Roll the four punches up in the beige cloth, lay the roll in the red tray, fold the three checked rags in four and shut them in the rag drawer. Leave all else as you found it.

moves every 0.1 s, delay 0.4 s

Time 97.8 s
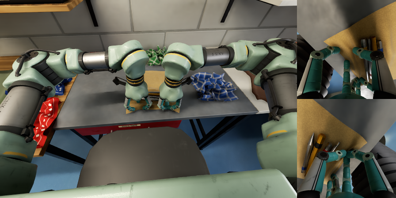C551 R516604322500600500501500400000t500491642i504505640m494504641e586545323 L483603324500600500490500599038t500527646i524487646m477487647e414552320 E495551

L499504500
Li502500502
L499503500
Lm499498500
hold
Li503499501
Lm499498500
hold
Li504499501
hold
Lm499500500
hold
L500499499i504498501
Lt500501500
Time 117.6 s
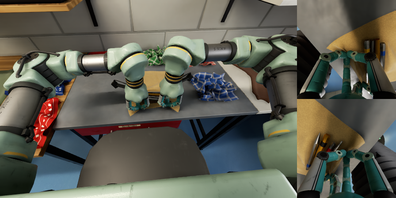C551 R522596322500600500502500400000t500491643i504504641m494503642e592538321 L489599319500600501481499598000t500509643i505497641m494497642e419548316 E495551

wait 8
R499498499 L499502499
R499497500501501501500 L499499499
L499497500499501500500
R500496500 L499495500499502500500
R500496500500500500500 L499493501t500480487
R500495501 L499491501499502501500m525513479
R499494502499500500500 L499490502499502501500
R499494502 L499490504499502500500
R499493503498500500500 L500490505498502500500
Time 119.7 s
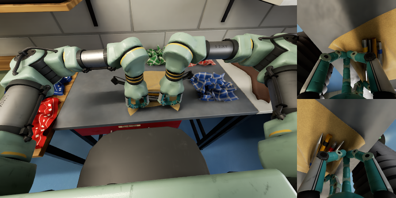C551 R522594323500600500501500400000t500491643i504504641m494503642e592536320 L488596321500600498485502599000t500509643i504497641m494497642e420544316 E495551

R499493508495500500500 L499491509496502499500
R499494508496500500500 L499493509495502500500
R500494509496500500500i479486482 L500494509495502500500
R500494509496500500500 L500494510495502500500i477514480
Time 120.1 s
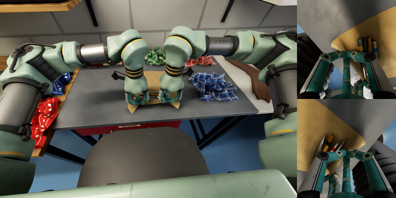C551 R522591325499600495502495400000t500491643i504504641m494503642e592535320 L489593323500600494488506599000t500509643i504497641m494497642e420542316 E495551

R500495510495500500500 L500494510495502500500
R499495511495500500500 L499495511495501500500
R499495511495500500500 L499495511495501499500
R499495512495500500500 L499496511495501499500
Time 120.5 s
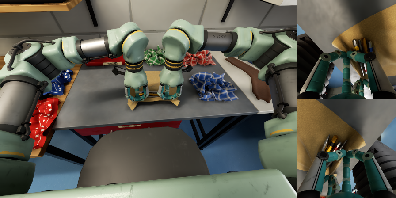C551 R522590328499599490502490401000t500491643i504504641m494503642e591534321 L489591326500599488490512599000t500509643i504497641m494497642e421540317 E495551

R499496511495500500500 L499497511495501499500
R500497508 L499498508
R500498504
hold
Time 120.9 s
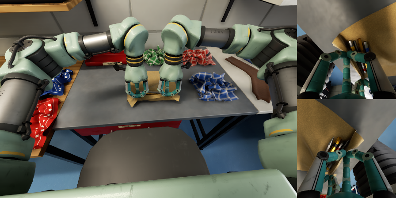C551 R522589331499599484502484401000t500491643i504504641m494503642e589533321 L488589330500598482492518598000t500509643i504497642m494497642e423539317 E495551

L500498499
hold
hold
hold
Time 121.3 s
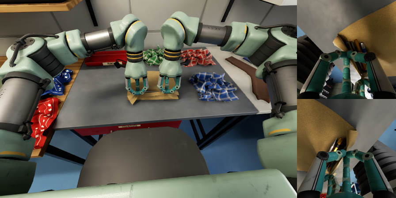C551 R522588334499598480501480402000t500491643i504504641m494503642e588533321 L488589333501598478492521597000t500509643i504497642m494497642e424538317 E495551

hold
hold
R500499499499500500500
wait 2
R499499503498500499500 L499499503498501500500
R499499507497499499500 L499498507497501500500
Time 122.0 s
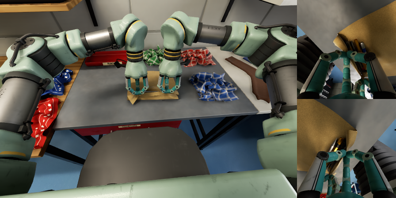C551 R522588334499598480502480402000t500491643i504504641m494503642e588533321 L488589333501598479492521597000t500509643i504497642m494497642e424538317 E495551

R499499510495499499500 L499498510495501500500
R499500511495499500500 L499498511495501500500
R500500511494499500500 L499498511495501500500
R500500511495499500500 L500498511496501499500
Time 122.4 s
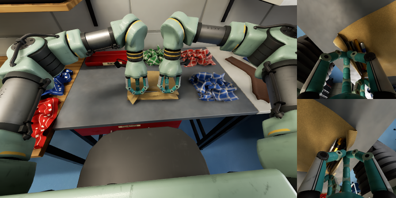C551 R522588335500597478502478403000t500491643i504504641m494503642e587533322 L488589334500597477493523597000t500509643i504497642m494497642e425538317 E495551

R500500510495499500500 L500499511496501499500
R499500510495499499500 L499499510496501499500
R499500510495500499500 L499499510496501500500
R499501510495500500500 L499499510496501500500
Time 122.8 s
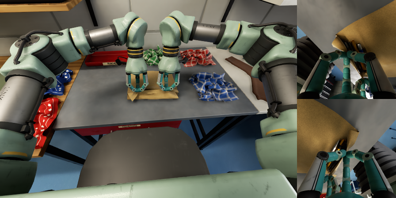C551 R522588339500596471503471404000t500491643i504504641m494503642e584532323 L488589337500596471494528596000t500509643i504497642m494498642e428536318 E495551

R500501509496500500500 L499501510495500500500
R500502509496500500500m524487480 L500501509495500500500
R500502509496500500500 L500502509496500500500
R499503509496500500500 L499502509496500500500
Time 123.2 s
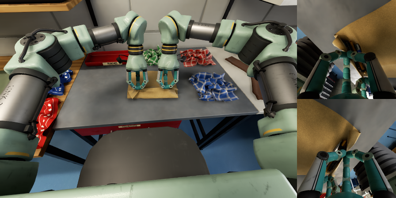C551 R521589342501594466503466406000t500491643i504504641m494503642e580532324 L488589341500594467495533594000t500509643i504497642m494498642e431535318 E495551

R499503508496500500500 L499503508496500500500
R499503508496500500500 L499504507496500500500
hold
R500500502 L499501502
